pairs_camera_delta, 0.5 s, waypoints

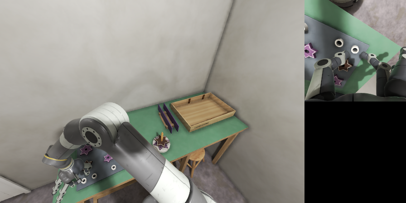R -419 451 701, 0 78 63, -67 47 -57, 33, tips 0 -29 176, 30 125 157, 0 27 178, -30 124 157. Base. Camera 854, 0 -78 -63

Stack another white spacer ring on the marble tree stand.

position x=+0 y=+19 z=+15 rotation rx=+0.0 ry=+0.3 rz=+0.3 grip=-1 thumb thumb_x=+0 thumb_y=+2 thumb_z=+0 index index_x=+0 index_y=+0 index_z=+0 middle middle_x=+0 middle_y=-2 middle_z=+0 ring ring_x=+0 ring_y=+0 ring_z=+0 | base forward=+0 left=+0 turn_left=+0.0
